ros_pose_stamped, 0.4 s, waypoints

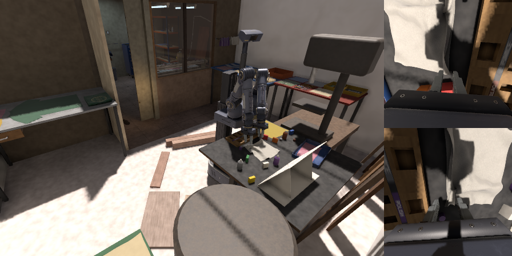R 333 -324 859, 20 -3 -98, 98 -6 20, 42. L 353 -167 860, 20 -2 -98, -97 12 -20, 22. Base. Camera 988 -1538 1759, -64 58 -51, 67 74 0
right_pose: {position: {x: 0.3329, y: -0.3239, z: 0.8593}, orientation: {x: 0.726, y: 0.681, z: 0.063, w: 0.079}}
right_gripper: {position: 0.0424}
left_pose: {position: {x: 0.3527, y: -0.1670, z: 0.8600}, orientation: {x: -0.658, y: 0.747, z: -0.074, w: 0.066}}
left_gripper: {position: 0.0222}
base: {forward: 0.0000, left: 0.0000, turn_left: 0.000}

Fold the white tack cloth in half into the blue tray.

right_pose: {position: {x: 0.3815, y: -0.3411, z: 0.8864}, orientation: {x: 0.750, y: 0.661, z: -0.001, w: 0.004}}
right_gripper: {position: 0.0614}
left_pose: {position: {x: 0.4023, y: -0.1744, z: 0.8870}, orientation: {x: -0.662, y: 0.750, z: -0.002, w: -0.002}}
left_gripper: {position: 0.0612}
base: {forward: -0.0002, left: -0.0001, turn_left: 0.000}
